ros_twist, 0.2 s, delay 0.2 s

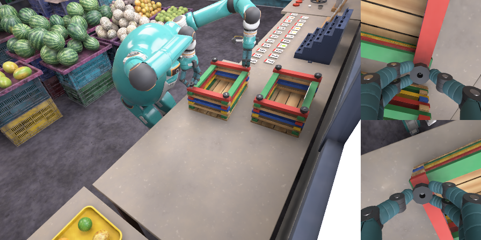R 328 -150 964, 0 0 -100, 42 91 0, 20, tips 0 -19 145, 12 19 146, -12 19 146. L 528 109 964, 0 0 -100, -12 99 0, 20, tips 0 19 145, 12 -18 146, -12 -18 146. Base. Camera 745 -940 1585, -39 61 -69, 89 45 -10

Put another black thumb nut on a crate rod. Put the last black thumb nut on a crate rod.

right_twist: {linear: {x: 0.000, y: 0.000, z: -0.016}, angular: {x: 0.00, y: 0.00, z: -0.05}}
right_gripper: {position: 0.005}
right_thumb: {thumb_x: 0.000, thumb_y: 0.000, thumb_z: 0.000}
right_index: {index_x: 0.000, index_y: 0.000, index_z: 0.000}
right_middle: {middle_x: 0.000, middle_y: -0.006, middle_z: 0.000}
left_twist: {linear: {x: 0.000, y: 0.000, z: -0.017}, angular: {x: 0.00, y: 0.00, z: -0.04}}
left_gripper: {position: 0.005}
left_thumb: {thumb_x: 0.000, thumb_y: 0.000, thumb_z: 0.000}
left_index: {index_x: 0.000, index_y: 0.000, index_z: 0.000}
left_middle: {middle_x: 0.000, middle_y: 0.000, middle_z: 0.000}
cmd_vel: {linear: {x: 0.000, y: 0.000}, angular: {z: 0.00}}
